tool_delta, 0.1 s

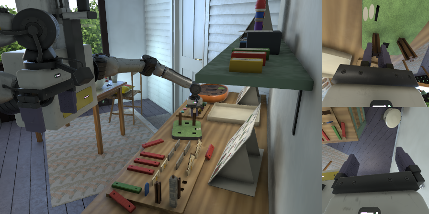R -229 189 488, 0 100 0, -27 0 -96, 94. L 202 588 1501, 0 100 0, -99 0 11, 19. Base. Camera 690, -1 34 94, 100 2 0

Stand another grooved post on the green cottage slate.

R500500500 L500500500500500500517 B500500500
